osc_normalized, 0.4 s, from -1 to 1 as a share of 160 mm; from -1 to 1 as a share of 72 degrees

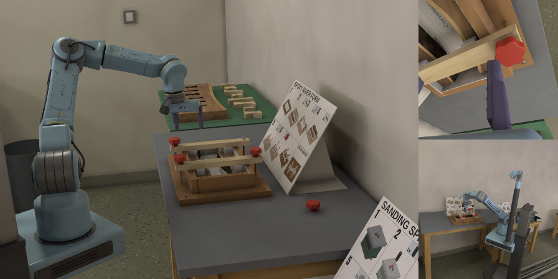R 552 89 166, 5 -3 -100, -65 75 -5, 71. Base. Camera -559 -1313 693, 63 71 -31, 74 -67 -5

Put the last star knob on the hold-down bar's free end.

[0.083, -0.587, 0.031, -0.090, -0.042, 0.391, -0.99, 0.000, 0.000, 0.000]
